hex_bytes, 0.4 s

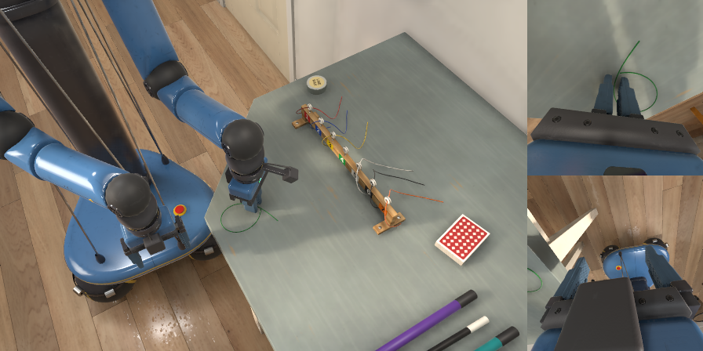R -286 871 419, 0 100 0, -92 0 -40, 94. L -94 864 523, -2 100 0, -38 0 -92, 13. Camera 1676, -7 82 57, 100 8 0

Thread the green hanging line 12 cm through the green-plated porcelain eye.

7FF8008008008008000007FD7FE807800800800FFF
